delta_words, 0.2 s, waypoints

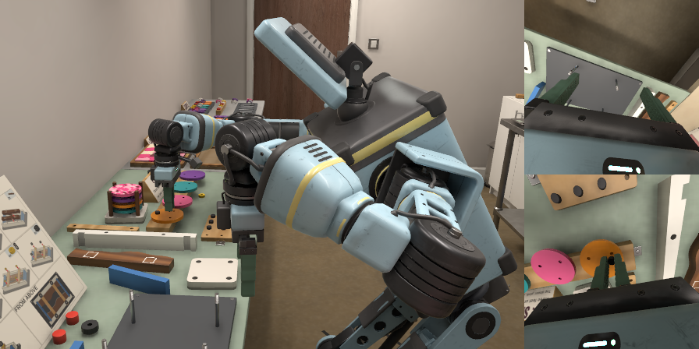R -249 530 1297, 0 100 0, -5 0 -100, 12. L -21 402 719, 0 100 0, 10 0 -100, 110. Base. Camera 604, 0 32 95, 100 -2 0

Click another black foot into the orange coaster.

R right 1 down 15 tipaway 0 close 12 L tipaway 0 B501501500
